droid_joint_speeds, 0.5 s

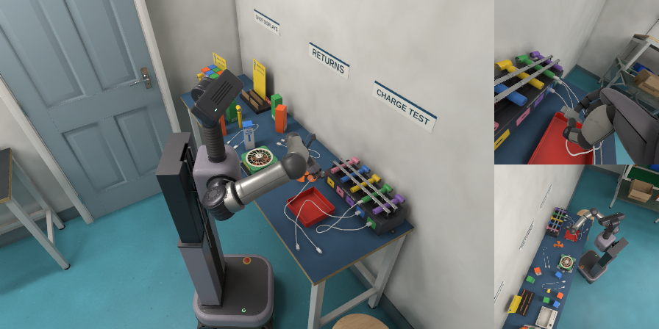R joints 113 -10 69 93 82 96 -8, 447 135 192, 35 17 -92, 43 -90 0, 5, tips 15 26 91, 15 50 92, 5 38 53, -8 36 47. Torso joints 773. Base. Camera 285 -910 1260, -10 72 -69, 99 6 -9

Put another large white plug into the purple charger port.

[-0.35, 0.06, -0.37, -0.33, -0.29, -0.43, -0.26, 1.00, 0.000, 0.000, 0.000, 0.000, 0.000, 0.000, 0.000, 0.000, 0.000, 0.000, 0.000, 0.000, 0.000, 0.000, 0.000, 0.000]
